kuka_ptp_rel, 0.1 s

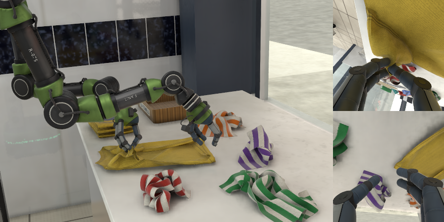R joints 5 10 94 -20 -63 -118, 634 -273 117, 32 22 -92, -56 83 0, 30, tips 0 -25 145, 12 23 146, -12 23 146. L joints -39 -4 101 1 -56 -110, 395 -143 87, -13 -68 -72, 93 16 -32, 0, tips 0 7 146, 12 -5 147, -12 -5 147. Torso joints 721. Base. Camera 135 -1486 644, 27 91 -30, 95 -30 -5

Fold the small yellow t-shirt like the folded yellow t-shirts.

R: PTP_REL {A1 -2.68, A2 0.55, A3 -2.05, A4 -3.87, A5 0.20, A6 3.94}
L: PTP_REL {A1 0.91, A2 -0.67, A3 0.54, A4 1.06, A5 0.61, A6 -0.79}
